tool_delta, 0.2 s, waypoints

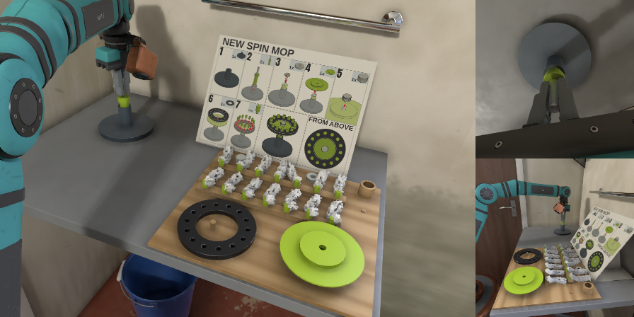R -287 422 929, 0 100 -1, 58 1 82, 11. Camera 545, 4 56 83, 100 -7 0

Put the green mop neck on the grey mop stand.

R499500505499500500519
